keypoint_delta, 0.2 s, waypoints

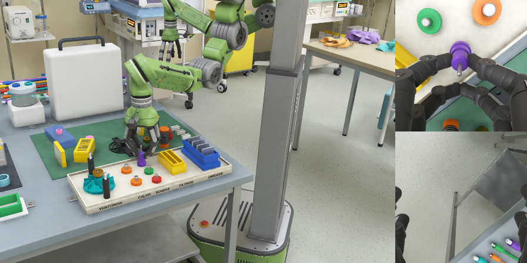R -112 534 1919, 0 100 0, -33 0 -94, 126, tips 18 -74 147, 18 74 147, -18 74 147, -18 -74 147. L -147 596 1110, 1 100 -2, -97 1 24, 10, tips 19 12 145, 18 -15 146, -18 -5 143, -18 4 143. Base. Camera 650, 1 43 90, 100 -3 0

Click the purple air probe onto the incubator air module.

R499500499501499500501499500 L501508500511500501491501506t500477488i500534481m500524484r500475484 B500500500
